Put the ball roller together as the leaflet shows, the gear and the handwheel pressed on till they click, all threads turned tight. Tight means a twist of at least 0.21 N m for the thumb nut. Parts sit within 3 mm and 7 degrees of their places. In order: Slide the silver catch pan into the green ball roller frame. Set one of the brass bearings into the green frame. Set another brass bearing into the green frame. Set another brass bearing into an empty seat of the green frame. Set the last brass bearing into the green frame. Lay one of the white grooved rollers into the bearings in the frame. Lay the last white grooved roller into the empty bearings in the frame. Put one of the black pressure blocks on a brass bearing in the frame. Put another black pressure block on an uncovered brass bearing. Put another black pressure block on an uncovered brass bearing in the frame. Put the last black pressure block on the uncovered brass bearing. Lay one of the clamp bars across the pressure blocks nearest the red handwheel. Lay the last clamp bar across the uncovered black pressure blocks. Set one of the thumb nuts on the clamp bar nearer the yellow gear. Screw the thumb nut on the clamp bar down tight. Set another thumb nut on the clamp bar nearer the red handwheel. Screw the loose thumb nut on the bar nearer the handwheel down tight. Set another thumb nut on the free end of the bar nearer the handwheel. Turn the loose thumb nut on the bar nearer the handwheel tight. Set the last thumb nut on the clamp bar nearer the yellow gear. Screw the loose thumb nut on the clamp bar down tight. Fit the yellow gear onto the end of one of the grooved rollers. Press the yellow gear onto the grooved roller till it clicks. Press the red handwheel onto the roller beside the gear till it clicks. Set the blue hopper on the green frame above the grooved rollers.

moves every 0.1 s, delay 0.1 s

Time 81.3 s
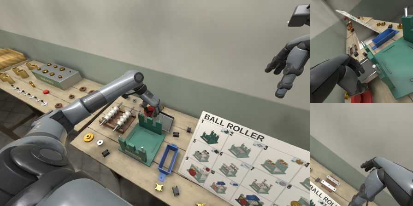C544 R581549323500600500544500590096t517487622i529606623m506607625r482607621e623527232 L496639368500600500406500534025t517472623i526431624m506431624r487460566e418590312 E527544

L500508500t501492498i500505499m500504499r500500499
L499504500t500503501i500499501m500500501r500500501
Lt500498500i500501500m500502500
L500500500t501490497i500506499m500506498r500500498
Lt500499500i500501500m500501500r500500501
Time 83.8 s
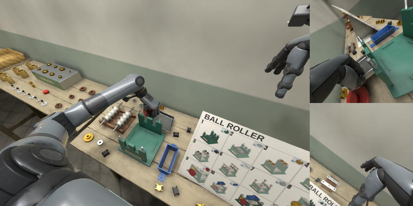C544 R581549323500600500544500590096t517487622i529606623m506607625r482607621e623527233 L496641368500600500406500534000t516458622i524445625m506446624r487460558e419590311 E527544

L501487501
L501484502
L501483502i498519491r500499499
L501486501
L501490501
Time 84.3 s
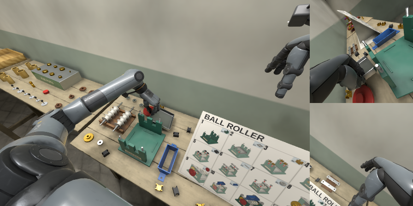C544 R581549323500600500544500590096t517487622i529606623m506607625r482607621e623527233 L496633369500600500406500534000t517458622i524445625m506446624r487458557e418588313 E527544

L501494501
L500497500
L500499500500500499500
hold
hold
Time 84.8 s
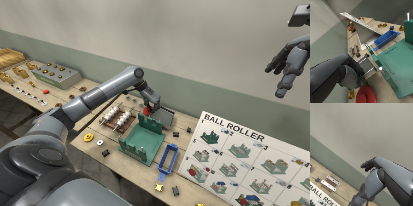C544 R581549323500600500544500590096t517487622i529606623m506607625r482607621e623527233 L496631369500600500406500534000t516458622i524445625m506445624r487458557e418588313 E527544

L500488499
L499475499
L498461498
L497453496500500500500e493481506
L493448492t506470484m500517490r500499500
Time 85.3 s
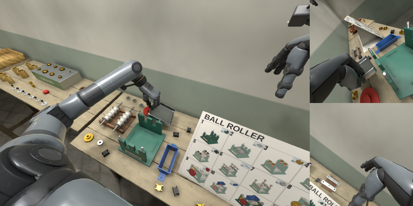C544 R581549323500600500544500590096t517487622i529606623m506607625r482607621e623527232 L496616369500600500406500534000t517458622i524445625m506445624r487458557e416582315 E527544

L489449488
L484453484499501498500
L480457480497502496500
L475465475495504494500
L471474472494505492500
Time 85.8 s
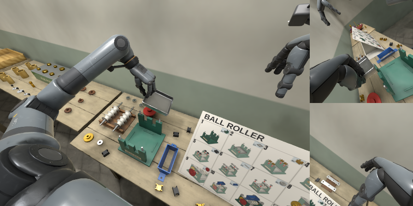C544 R581549323500600500543500590096t517487622i529606623m506607625r482607621e623527233 L486591359506600497407506537000t517458622i524445625m506446624r486457557e407573311 E527544

L471485472494504492500
L474495474495504493500
L477507477495504494500
L480518480494503494500
L484531485494504493500
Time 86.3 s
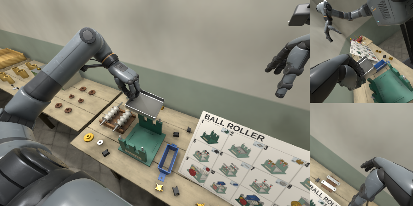C544 R581549323500600500543500590096t517487622i529606623m506607625r482607621e623527233 L475589346517598489411520541000t517458622i524445625m506446624r486457557e398579297 E527544

L487542489494504493500
L491549492495503495500
L495552496497503497500e502517486
L498553498498502498500e503514490
L500553499
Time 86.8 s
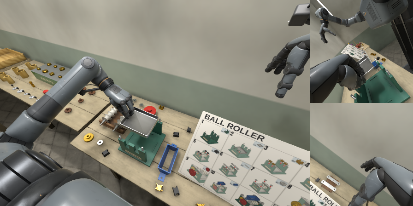C544 R581549323500600500544500590096t517487622i529606623m506607625r482607621e623527233 L470617341526594480416533544000t517458622i524445625m506446624r486457557e398590288 E527544

L500551500
L500546500
L500535500
L500522500
L500511500
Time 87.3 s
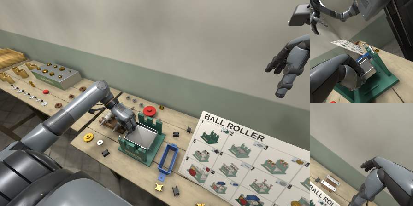C544 R581549323500600500544500590096t517487622i529606623m506607625r482607621e623527232 L470639340526594480416533544000t517458622i524445625m506446624r486457557e402596285 E527544

hold
hold
hold
hold
L500500500
L500502500500501500500t505471485i498520491
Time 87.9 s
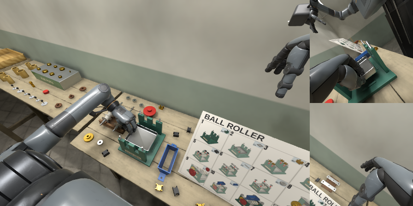C544 R581549323500600500544500590096t517487622i529606623m506607625r482607621e623527233 L470640341526595480416532544000t517458622i524445625m506446624r486457557e402597285 E527544

L500504500500502500500
L500505501500502500500
L501504501500502501500
L501504501500503501500
L500505501
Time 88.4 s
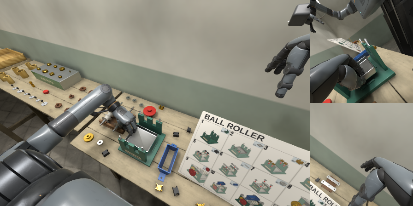C544 R581549323500600500544500590096t517487622i529606623m506607625r482607621e623527233 L470642341524595479418531547000t517459622i524445625m506446624r486457557e403597287 E527544

L500504501500501500500
L500502500
L500503500
L500504499
L500504500
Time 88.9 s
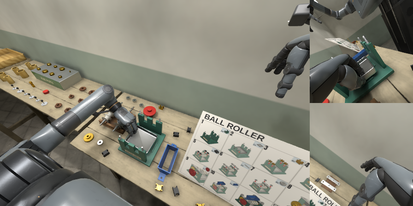C544 R581549323500600500544500590096t517487622i529606623m506607625r482607621e623527233 L470645341523595479418531549000t517459622i524445625m506446624r486457557e404598288 E527544

L500504500
hold
hold
hold
hold
L501500499499499499500
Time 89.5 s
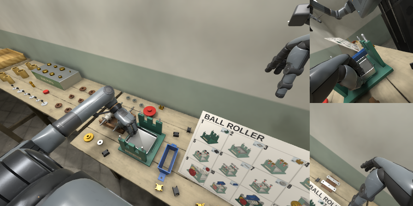C544 R581549323500600500544500590096t517487622i529606623m506607625r482607621e623527233 L470646341524595479418531549000t517459622i524445625m506446624r486457557e404598288 E527544

L501499498499498499500
L502499498499498499500
L502500499500498499500
L501502499500499499500
L500504500
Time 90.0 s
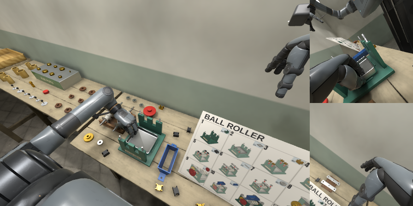C544 R581549323500600500544500590096t517487622i529606623m506607625r482607621e623527233 L471646340526594479417533546000t517459622i524445625m506446624r486457557e404599286 E527544

L500503500
L500500500
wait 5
Lt505472487m500516491
Lt502486495i499510496m500508496
Lt500500499i500499500m500501500
Lt500501500m500499500
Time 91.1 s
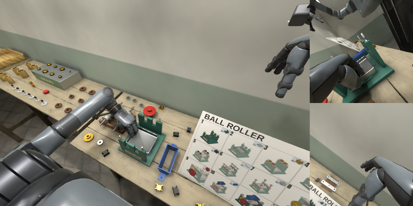C544 R581549323500600500544500590096t517487622i529606623m506607625r482607621e623527233 L470646341526594479417533546000t517460623i524444625m506445625r486457557e404599286 E527544

Lt500501500i500498500m500498500
Lt500501500i500498500m500498500
Lt500502499i500497499m500497499
Lt500510500i501492500m500491500r500502504
Lm500492500r500502506
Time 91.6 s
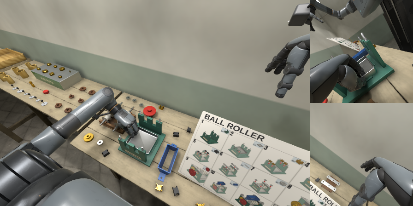C544 R581549323500600500544500590096t517487622i529606623m506607625r482607621e623527233 L470646340526594479418533546012t517466623i525438625m506438624r487458559e404599286 E527544

Lr500502507
Lr500501506
Lt500502501
Lt500502501
Lt500502501r500500501
hold
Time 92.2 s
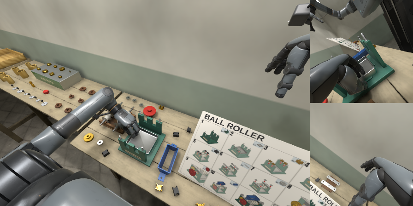C544 R581549323500600500544500590096t517487622i529606623m506607625r482607621e623527233 L470646341526594479418533546020t517471623i525434625m506435625r487460566e404599286 E527544

Lt500503500
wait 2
R500498500 L500499500
R500493500e500493500 L500494500t500503501e500494500
R500487500e500486500 L500487500t500501501e500486500
R500481500e500481500 L500481500t500499500e500481500
R500476499e500479501 L500476499e499479500
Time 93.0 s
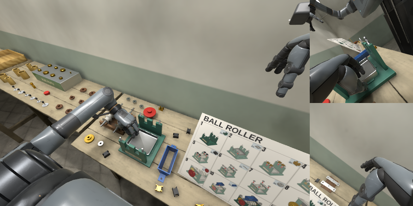C544 R581548323500600500544500590096t517487622i529606623m506607625r482607621e623527233 L471646340526594479418533546023t517473624i525434625m506435625r487460566e404599286 E527544

R500474499e499478501 L500474500e499478500
R499478500e500479500 L500478500e500479500
R499479500e500479500 L500479500e500480500
R500481500e500480500 L500480500e500480500
R501481500e500481500 L500480500e500480500
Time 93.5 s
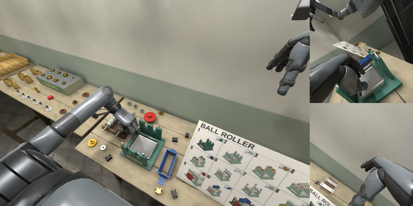C544 R581547323501600500543500590096t517487622i529606623m506607625r482607621e623527233 L471645340526594479418533546021t517472624i525434625m506435625r487460566e404598286 E527544

R500481500e500481500 L500481500e500480500
R500480499e500480500 L500480500e500480500
R500481499e500480499 L500481500e500480499
R500480500e500480500 L500481500e500480499
R500479500e500480500 L500480499e500480499
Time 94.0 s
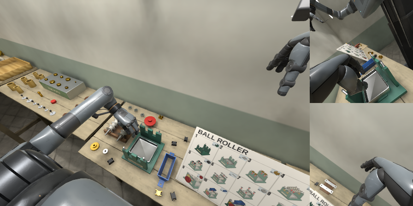C544 R581547323500600500544500590096t517487622i529606623m506607625r482607621e623528233 L471645341526594479418533546021t517472624i525434625m506435625r487460566e404599286 E527544

R500480500e500480500 L500479500e500480500
R500482500e500480500 L500481500e500480500
R500485500e501481499 L500485500e501481500
R500491500e501487499 L500492500e501487499
hold
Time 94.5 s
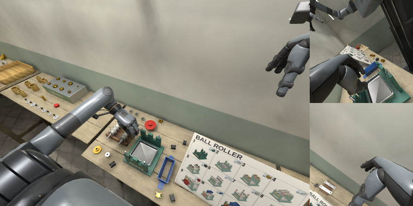C544 R581549323500600500544500590096t517487622i529606623m506607625r482607621e623527233 L470647341526594479417533546021t517472624i525434625m506435625r487460566e404599286 E527544

hold
L500499500
hold
hold
E498507
E491527
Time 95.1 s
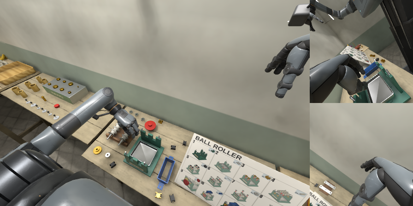C545 R581548323500600500543500590096t517487622i529606623m506607625r482607621e623527233 L470646341526594479417533545021t517472624i525434625m506435625r487460566e404598286 E527545

E484550
E480562
E483552
hold
hold
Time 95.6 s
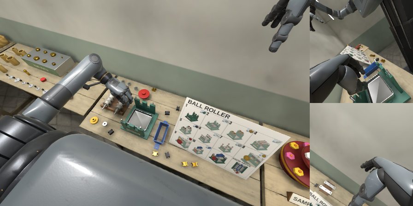C559 R573544333500600500536500593096t517487622i529606623m506607625r482607621e622523246 L461642341528594481414533539021t517472624i525434625m506435625r487460566e400594281 E522559

hold
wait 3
L500499500
L501494499
L502489498
L506491494501502500500
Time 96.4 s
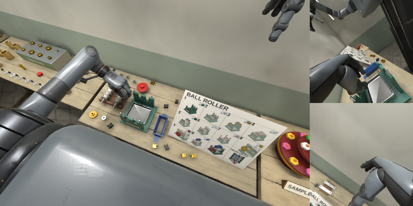C559 R573544333500600500535500594096t517487622i529606623m506607625r482607621e622522247 L461640341528594481414533538021t517472624i525434625m506435625r487460566e399593281 E522560

L513496489502504501500t500501500m500499500
L522504481504507501500
L529510474505510501500t500501500i500498500m500498500
L534513470506513501500t500501500
L537514469507514500500t500502500m500498500
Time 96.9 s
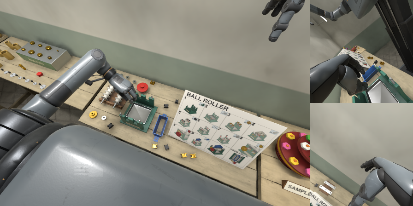C559 R573544333501600500535500594096t517487622i529606623m506607625r482607621e622522247 L474642330523596485421528554024t517473624i525433625m506433625r487460566e400596279 E522560

L537514468507513500500
L536514467506513500500t500502500i500499500m500498500
L536515468506513499500
L537515468507513499500t500501500i500498500m500498500
L537514468507513499500t500501500
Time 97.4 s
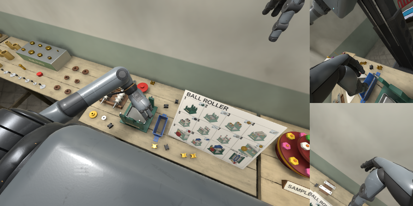C559 R573544333501600500535500594096t517487622i529606623m506607625r482607621e622522247 L493650314521597491435521573028t517475624i525432625m506431625r487460566e407602280 E522560

L536514467507513498500t500502500i500498500
L536515468506513498500m500499500
L536515468506513498500t500502500i500498500m500499500
L536515468506513497500m500499500
L536514468506513497500t500502500m500498500
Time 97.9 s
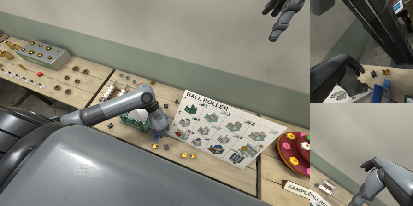C559 R573544333501600500535500594096t517487622i529606623m506607625r482607621e622522247 L515659295522597498459511591032t517478624i526429625m506429625r487460566e419609283 E522560

L536514468506513497500e529514501
L536515468506513496500t500502500i500498500m500498500e530513500
L534514469506513496500e530511500
L531513472505512497500m500499500
L525512478504509497500
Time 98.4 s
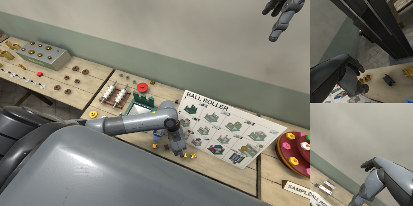C559 R573544333501600500535500594096t517487622i529606623m506607625r482607621e622522247 L535667278528596503483502599037t516480624i526427625m506427625r487460566e435615284 E522560

L517511484502507497500
L508511491501504498500
L503511497
L501507500
L500503500
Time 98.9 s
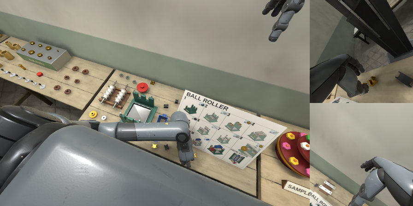C559 R573544333501600500535500594096t517487622i529606623m506607625r482607621e622522247 L540672274531595503490500599037t516480624i526426625m506426625r487460566e440616284 E522560

hold
hold
hold
L500506500500501500500
L500513500t500499500i500501500m500501500
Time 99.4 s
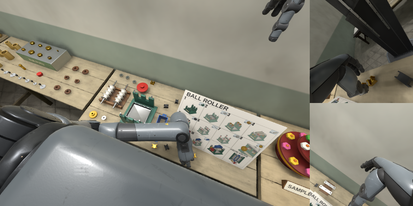C559 R573544333500600500535500594096t517487622i529606623m506607625r482607621e622522247 L540674274531595503491500600037t516480624i526426625m506426625r487460566e441616284 E522560

L500517500500501500500
L500518501t500497500i500503500m500503500
L500515501t501496499i500504499m500502499
L499510500t501490499i499506499m500505499r500500498
Lt500499500i500501500m500501500r500500501
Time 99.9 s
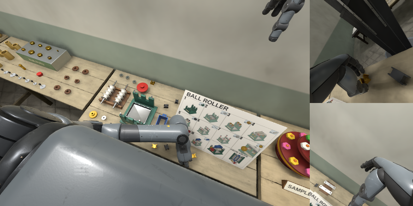C559 R573544333500600500535500594096t517487622i529606623m506607625r482607621e622522247 L540682274531595503491500600026t517473623i525432624m506431624r487460565e442617284 E522560

Li500499500r500500501
L500500500t500501500i500502500m500501500
Lt500497500i500505500m500505500
hold
Lt500497500i500505500m500504500
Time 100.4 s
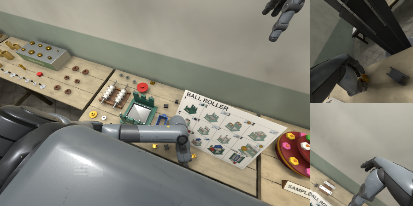C559 R573544333500600500535500594096t517487622i529606623m506607625r482607621e622522247 L540682274531595503491500600021t517472623i525435625m506435624r487460567e442617284 E522560

Lt500497500i500505500m500505500
Li500505500
Lt500497500m500505500
Lt500502500i500500499m500505500
Lm500502500
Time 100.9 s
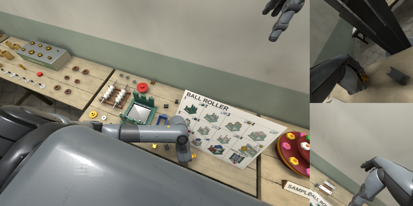C559 R573544333500600500535500594096t517487622i529606623m506607625r482607621e622522247 L540682274531595503491500600016t517472624i525439625m506440625r487460567e442617284 E522560

Lt501492498i500505499m500502499r500500499
Lt501482495i499509498m500504497r500500497
Lt502478494i499512497m500508496
Lt502481494i499512496m500508496r500500497
Lm500509496r500500497
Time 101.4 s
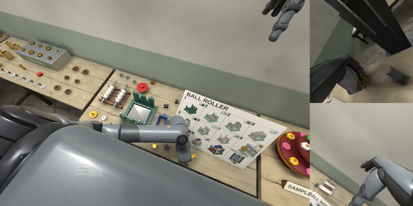C559 R573544333500600500535500594096t517487622i529606623m506607625r482607621e622522247 L540682274531595503491500600011t516469623i525440625m506441624r487460564e442617284 E522560

Lt503482494i499512496r500500497
Lr500500497
Lt502484495i499510496m500506497r500500497
Lt502487496i499509497m500505498
Lr500499497
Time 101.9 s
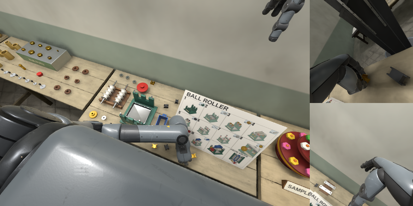C559 R573544333500600500535500594096t517487622i529606623m506607625r482607621e622522247 L540682274531595503491500600012t516469623i525440625m506442624r487460559e442617284 E522560

hold
hold
L499491501m500505498r500499499
L496482502500501500500
L488475507500503500500e488496504
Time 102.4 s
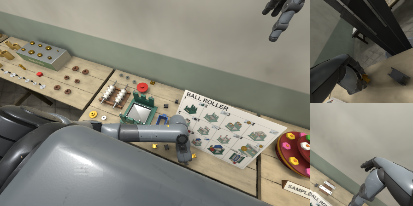C559 R573544333500600500535500594096t517487622i529606623m506607625r482607621e622522247 L539678274531595503492500600012t516469623i525440625m506442624r487458557e441616284 E522560

L479471513500505500500
L472468517500506500500t502485495i499510496m500506497r500499500
L468466520500507500500t503483495i499511496m500507497
L467466520500507501500t503481494i499512496
L467466521500507501500
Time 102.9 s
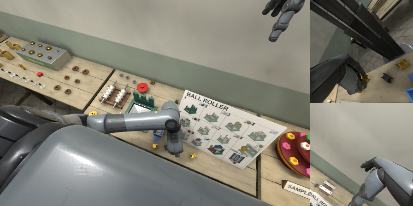C559 R573544333500600500535500594096t517487622i529606623m506607625r482607621e622522247 L522659284531595499504499600011t517469623i525440625m506442624r486457557e428610290 E522560

L465468522499507501500
L464470522499508501500e476483508
L462473523500508500500
L461476524500507500500
L459480525499507501500
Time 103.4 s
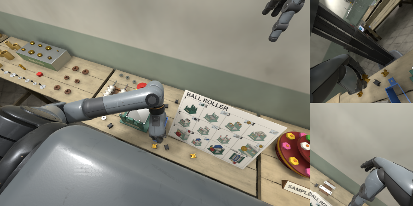C559 R573544333500600500535500594096t517487622i529606623m506607625r482607621e622522247 L504645295531595495517499599011t517469623i525441625m506442624r486457557e413599295 E522560

L458484526499507501500
L457490526499507501500e473466508
L457495526500507501500e475464507
L462500525500507500500
L468507520500506500500
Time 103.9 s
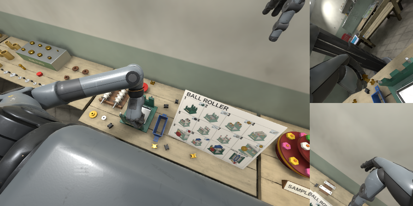C559 R573544333500600500535500594096t517487622i529606623m506607625r482607621e622522247 L479641310530595491531500595011t517469623i525441625m506442624r486457557e400583296 E522560

L477514514500505501500
L485518509500504501500
L493519505i499513495
L498517502500501500500
L500510500
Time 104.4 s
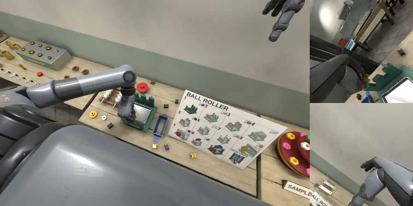C559 R573544333500600500535500594096t517487622i529606623m506607625r482607621e622522247 L473650313529595489536500593011t517469623i525441625m506442624r486457557e399583295 E522560

hold
L500500499
hold
hold
hold
L501501500500502500500
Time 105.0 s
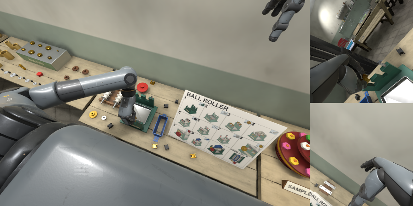C559 R573544333500600500535500594096t517487622i529606623m506607625r482607621e622522247 L473650313529595489536500593011t517469623i525441625m506442624r486457557e400584295 E522560

L502502501500505501500
L504503501499507501500
L504504501499507500500e507500510
L502503500e503494509
L500502500500501500500e501494506
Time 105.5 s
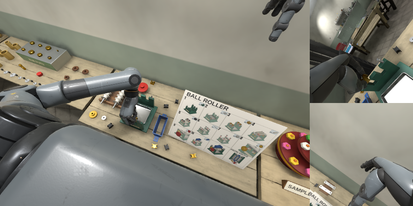C559 R573544333500600500535500594096t517487622i529606623m506607625r482607621e622522247 L474652313527595485545501589011t517469623i525441625m506442624r486457557e402584299 E522560

L499504500e501498503
L500505499
L500505499
L500505500
L500506500
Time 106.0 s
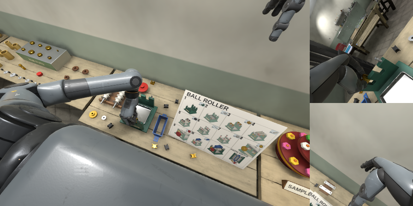C559 R573544333500600500535500594096t517487622i529606623m506607625r482607621e622522247 L474655313527595485545501589011t517469623i525441625m506442624r486457557e403584300 E522560

L500505500
L500505500
L500506500
L500506500
L500505500t504481494i499513495m500506498
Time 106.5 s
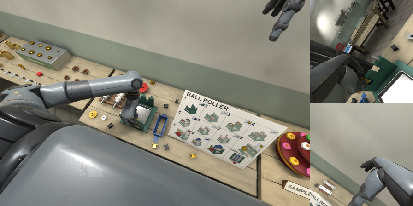C559 R573544333500600500535500594096t517487622i529606623m506607625r482607621e622522247 L474658313527595485545501589011t517469623i525441625m506442624r486457557e404585299 E522560

L500505500
L500505500
L500505500
L500505500
L500506500
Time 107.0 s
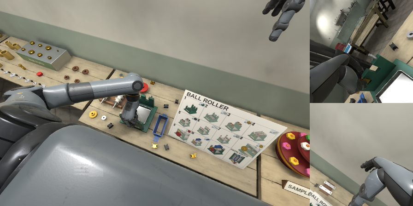C559 R573544333500600500535500594096t517487622i529606623m506607625r482607621e622522247 L474661313527595485545501589011t517469623i525441625m506442624r486457557e405586299 E522560

L500506500
L500505500
L500504500
L500503500
hold
